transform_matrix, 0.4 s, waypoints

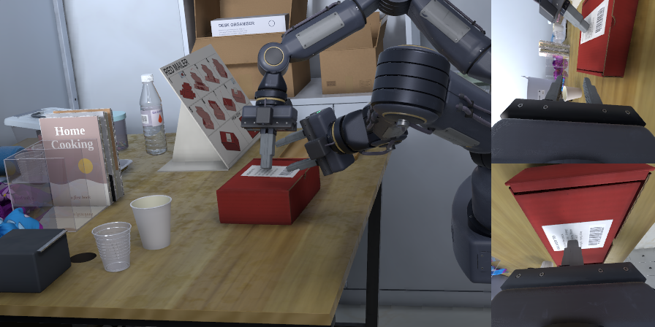R 563 -15 838, 3 42 -91, -100 1 -3, 0. L 467 133 899, 89 -32 -33, -35 0 -94, 40. Base. Camera 21 1565 1296, 34 -90 -26, -94 -32 -10
right matrix: 0.005 -1.000 0.027 0.563 -0.907 0.006 0.420 -0.015 -0.420 -0.027 -0.907 0.838; gripper: 0.000
left matrix: -0.297 -0.347 0.889 0.467 -0.949 0.004 -0.316 0.133 0.106 -0.938 -0.331 0.899; gripper: 0.040
base: 0.000 0.000 0.000

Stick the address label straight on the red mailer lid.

right matrix: 0.006 -1.000 0.026 0.538 -0.908 0.005 0.419 -0.014 -0.419 -0.026 -0.908 0.831
left matrix: -0.299 -0.345 0.890 0.467 -0.949 0.004 -0.316 0.142 0.105 -0.939 -0.328 0.902
